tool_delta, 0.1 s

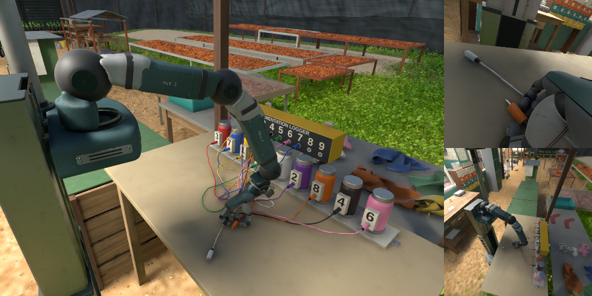R 51 684 720, -3 93 -38, -100 -1 6, 15, tips 18 26 106, 17 68 107, 6 43 74. Base. Camera 1540, 0 46 89, 100 0 0

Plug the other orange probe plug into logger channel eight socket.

R500499501500500500496t500503501i501496500m500500500
